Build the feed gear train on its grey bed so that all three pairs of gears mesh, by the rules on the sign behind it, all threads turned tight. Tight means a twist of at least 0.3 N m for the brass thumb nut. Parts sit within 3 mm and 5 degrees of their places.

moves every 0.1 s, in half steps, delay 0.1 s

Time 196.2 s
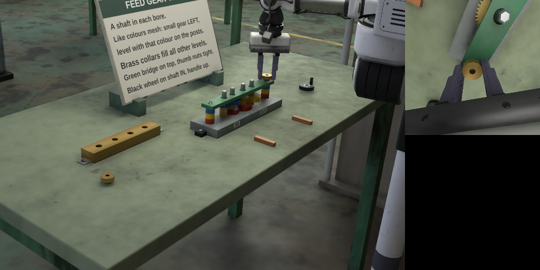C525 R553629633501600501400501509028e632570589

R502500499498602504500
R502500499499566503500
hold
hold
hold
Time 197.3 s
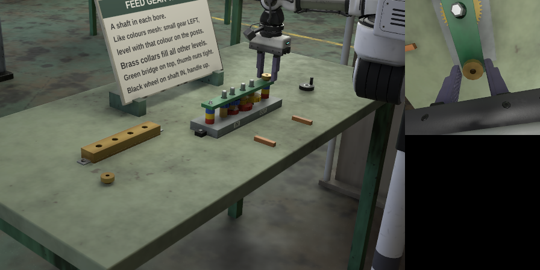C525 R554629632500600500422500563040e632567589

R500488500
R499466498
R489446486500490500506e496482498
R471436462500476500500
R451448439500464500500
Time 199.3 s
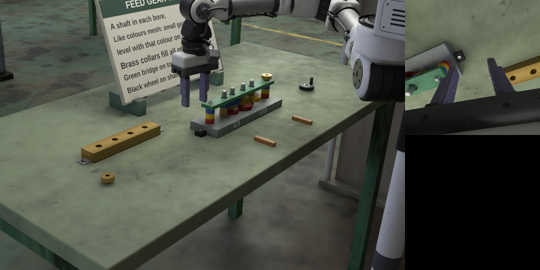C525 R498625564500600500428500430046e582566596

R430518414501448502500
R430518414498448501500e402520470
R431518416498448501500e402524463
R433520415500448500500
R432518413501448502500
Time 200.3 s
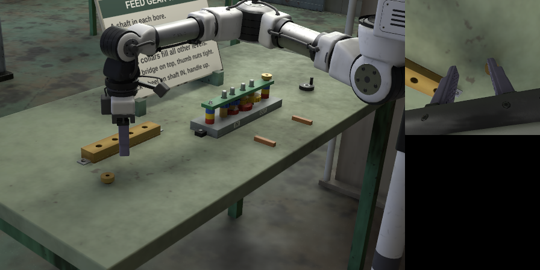C525 R460635517500600500520500402046e531574573

R476520470501482502500
hold
R497502499498498501500
hold
hold
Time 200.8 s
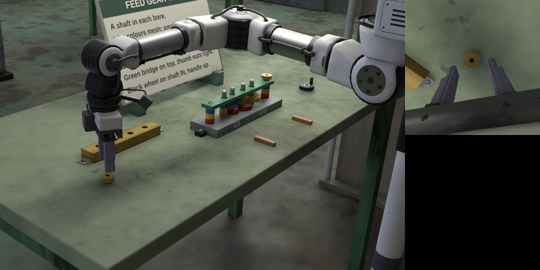C525 R454639509500600500536500407046e524577566

R500518500500488500500
R501536502500478500500
R501542502500482500500
R500538500500492500460
R500524500500498500460
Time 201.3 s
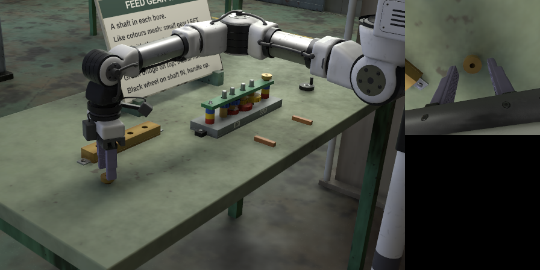C525 R454645510500600500546500411046e524580566

R500510500500500500460
R500502500500500500460
R500500500500500500471
hold
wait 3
R501480502500498500500
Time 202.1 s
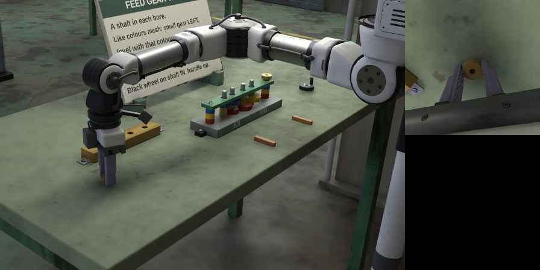C525 R454648510500600500547500412028e524582566

R507462507500492500500
R521450529500470500500
R539452553500448500500
R549460566500434500500
R552470569500430500500
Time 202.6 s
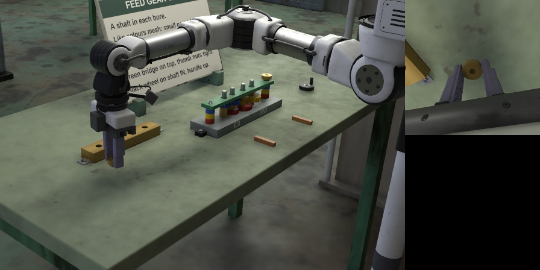C525 R459639516500600500565500424028e530577572

R550476570500428500500
R551480572500428500500
R553480571500428500500
R552480569502428499500
R552480569502428499500
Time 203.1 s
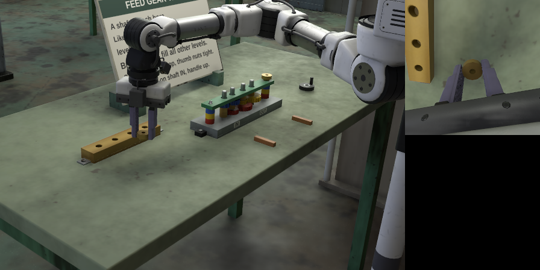C525 R473632535499600500598501481028e548574586

R550480570500428500500e568506532
R551480572500428500500
R553480571500428500500
R552480569502428499500
R552480569502428499500
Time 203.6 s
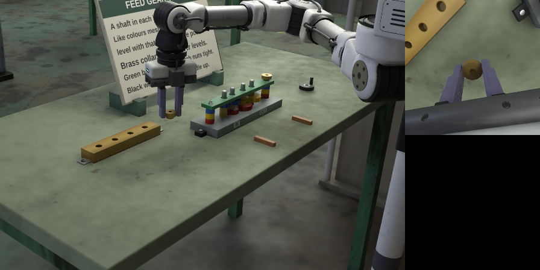C525 R487627554499600500589501546028e568575595

R552480569500428500500
R551480572500428500500
R551482572502428499500
R548484567502432499500
R539494553500446500500
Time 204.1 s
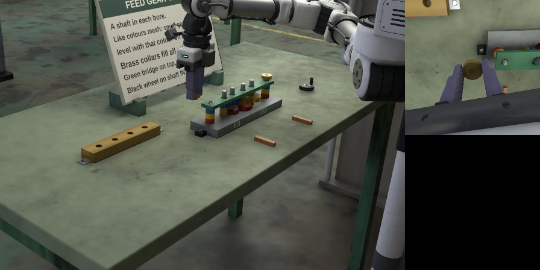C525 R502621573499600500540500592028e587576598

R528504537500460500500
R515506519502478499500
hold
hold
hold
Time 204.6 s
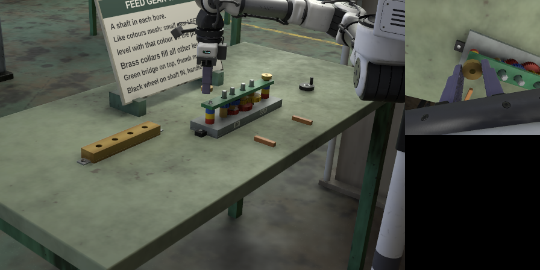C525 R508621582500600500510500599028e595578599

R507510500500490500505
R515520497498480501500
R515522497497482499500
R511518498499488498500
R504516500500494500500
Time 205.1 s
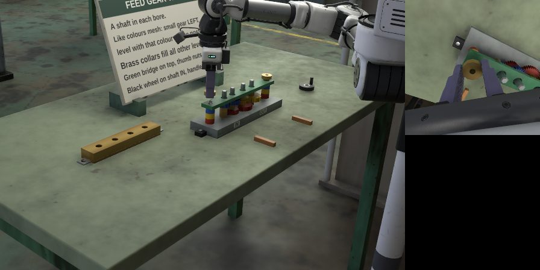C525 R510625581500600500500500600028e598580599

R500514500
R500508500
hold
hold
R500502500500546500490
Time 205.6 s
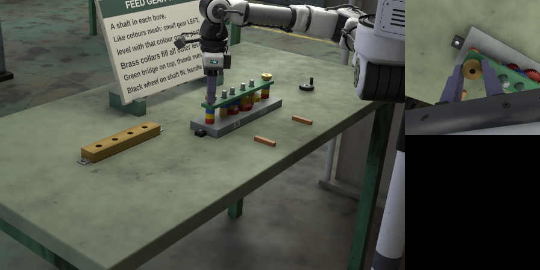C525 R511627581500600500497500600029e599581599

R500502500500590500500
R500502500499608498500e500498500
R500502500499608498500
R500502500499608498500
R500502500499610498500
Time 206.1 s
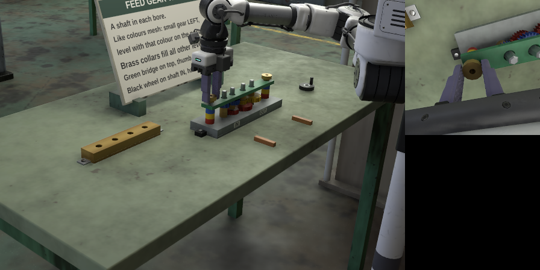C525 R511627581500600500572500569028e599580599

R500502500499610498500
R500502500499610498500e500496500
R500502500499610498500
R500502500499608498500
R500502500499608498500
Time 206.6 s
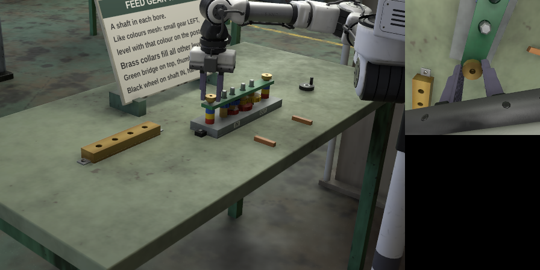C525 R511627581499600501596501474028e599577599

R500502500499610498500
R500502500497610499500
R500502500497610499500e502492499
R500502500497610499500
R500502500497608499500
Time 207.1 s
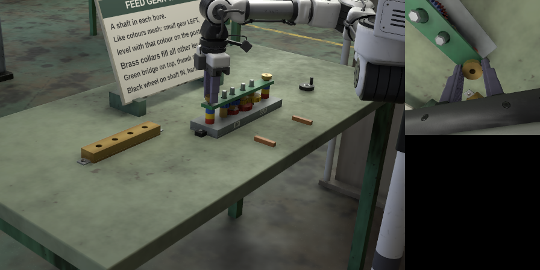C525 R511627581500600501527501404028e600573598

R500502500497608499500e502490499
R500502500497610499500
R500502500497610499500
R500502500497610499500
R500502500497608499500e502492499
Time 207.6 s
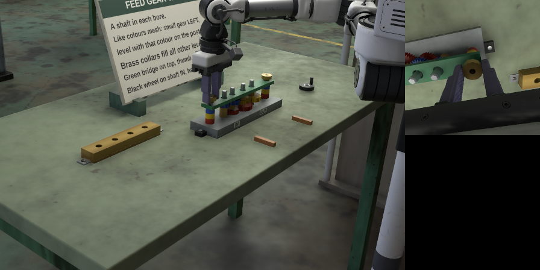C525 R511627581500600501432501427028e599569598

R500502500497608499500
R500502500498610501500
R500502500498610501500
R500502500498608501500
R500502500498608501500e502486496
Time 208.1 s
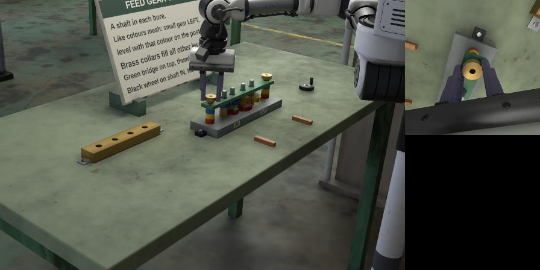C525 R511628581500600500402500520028e599564597

R500502500498610501500
R500502500500602500510
R500502500500566500508
R500502500498528501500
R500502500500508500500
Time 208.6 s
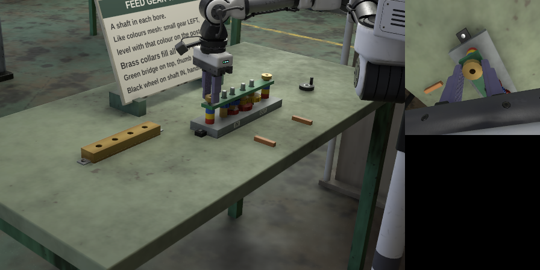C525 R511628581500600500447500585028e599559595

hold
R499500498
hold
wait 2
R500500500498454501500
R500500500498408501500
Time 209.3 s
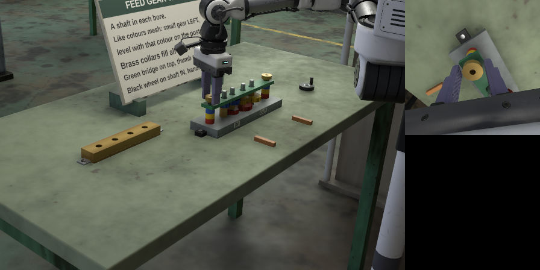C525 R511628581500600500448500585036e599558595

R500500500500392500500
R500500500501390502500e502526506
R500500500501390502500
R500500500500390500500
R500500500500390500500
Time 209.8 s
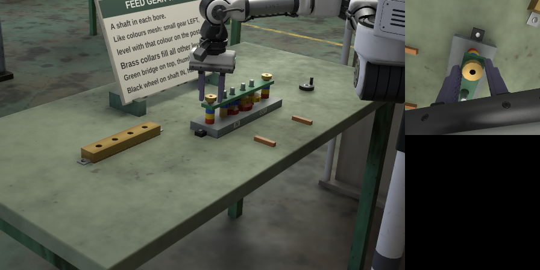C525 R511628581500600500400500507036e600565597

R500500500501390502500
R500500500501392502500
R500500500500392500500
R500500500500390500500e498526504
R500500500498390501500
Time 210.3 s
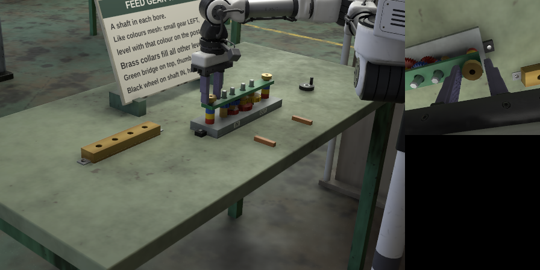C525 R511628581500600500442500418036e599569598

R500500500498390501500
R501500502501390502500
R500500500501390502500
R500500500500390500500
R500502500500390500500
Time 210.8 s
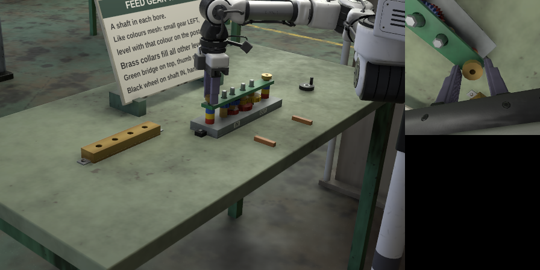C525 R511628581500600500541500409036e600575598

R500500500500390500500
R500500500500390500500
R500500500498392501500
R500500500498392501500
R500500500501390502500
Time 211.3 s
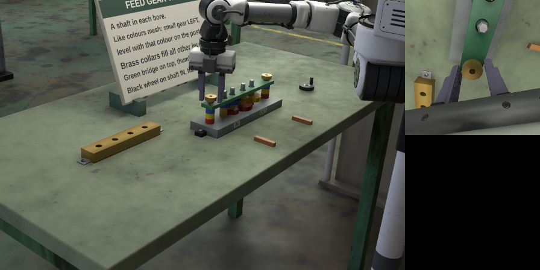C525 R511628581500600500599500488036e599578599

R500500500501390502500
R500500500500390500500
R500500500500390500500
R500500500500390500500
R500500500500390500500
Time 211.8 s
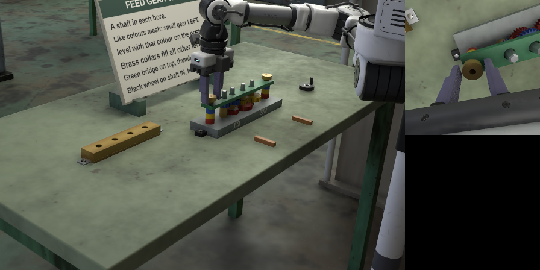C525 R511628581500600500561500579036e599580599

R500500500500398500463
R500500500500440500500
R500500500500490500500
R500500500500546500500e500502500
R500500500500588500500
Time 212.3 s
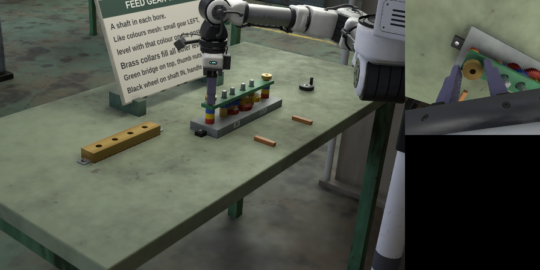C525 R511628581500600500500500600030e598581599

R500500500500606500500
R500500500500610500500
R500500500500612500500e497496499
R500502500499610498500
R500502500499610498500
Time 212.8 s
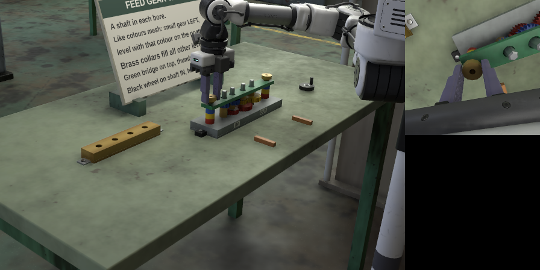C525 R511628581500600500581500559028e599580599

R500502500499610498500
R500502500499610498500
R500502500499610498500
R500502500499610498500
R500502500498610497500
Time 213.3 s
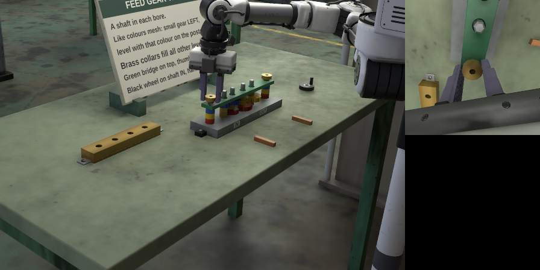C525 R511628581499600500592501461028e599577599

R500502500498610497500
R500502500499610498500e499492498
R500502500497610499500
R500502500497610499500
R500502500497610499500
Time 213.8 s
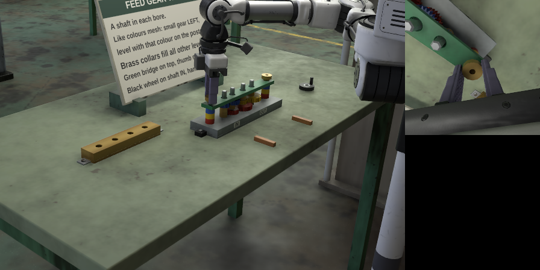C525 R511628581499600501514501401028e600573598

R500502500497610499500e502488499
R500502500497612499500
R500502500497612499500
R500502500497610499500e502492499
R500502500497610499500
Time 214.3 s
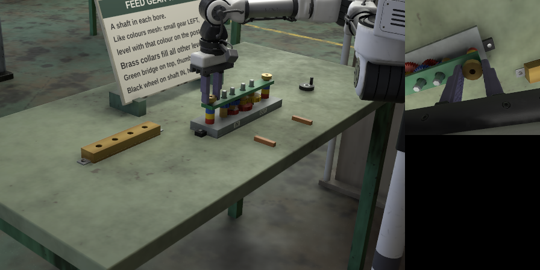C525 R511628581500600501421501438028e599568598

R500502500498610501500
R500502500498610501500
R500502500498610501500
R500502500498610501500
R500502500498610501500e502486496
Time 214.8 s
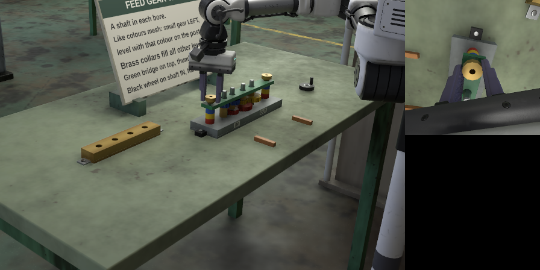C525 R511628581500600500407500536028e599563597

R500502500500602500510
R500502500500566500508
R500502500498528501500
hold
R500500500500502500500
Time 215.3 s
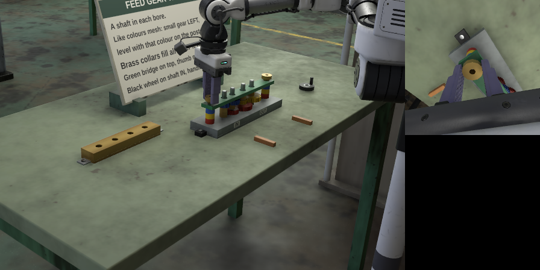C525 R511628581500600500453500588034e599559596

hold
hold
hold
hold
hold
R500500500500454500500
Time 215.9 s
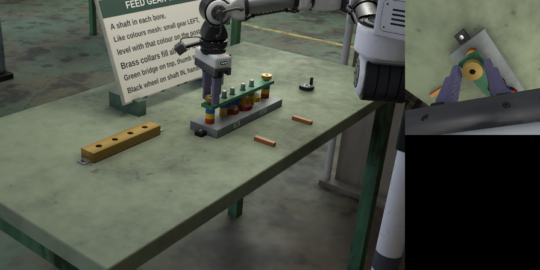C525 R511628581500600500454500589036e599559596

R500500500500408500500
R500500500498390501500
R500502500499390503500
R500500500501390502500
R499500498501388502500e499528506
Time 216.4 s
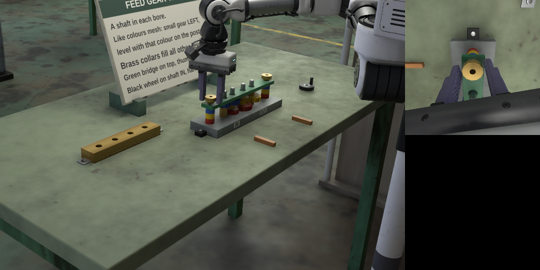C525 R511628581500600499406500534036e600564597

R500500500500388500500
R500502500500390500500
R500500500501390502500
R500500500501390502500
R500500500500390500500
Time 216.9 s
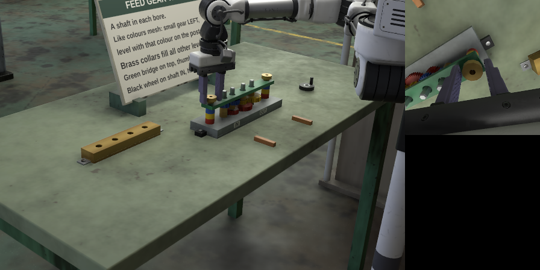C525 R511628581500600500423500436036e600570598

R500500500500390500500
R500500500498390501500
R500500500498390501500
R500500500501390502500
R500500500501390502500
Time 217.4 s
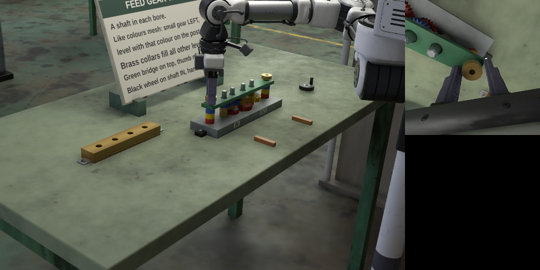C525 R511628581500600499516499401036e600574598

R500500500500390500500
R500500500500390500500e494518502
R500500500500388500500
R500500500500388500500
R500500500500390500500
